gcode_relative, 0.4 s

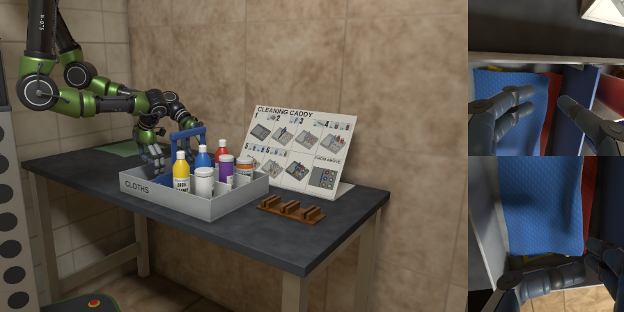R 325 -169 86, 2 -5 -100, 35 -93 6, 10, tips 0 27 116, 12 54 147, -12 54 147. L 526 -137 91, 12 -31 -94, 33 -88 33, 27, tips 0 23 146, 12 -21 147, -12 -21 147. Base. Camera -96 -1444 489, 50 83 -26, 86 -52 0

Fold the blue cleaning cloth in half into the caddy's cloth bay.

T1 G91 G1 X0.7 Y-2.6 Z13.0 A-0.8 B-0.3 C0.0 S10.5
T2 G91 G1 X-3.4 Y21.8 Z33.8 A3.1 B1.2 C0.0 S26.9
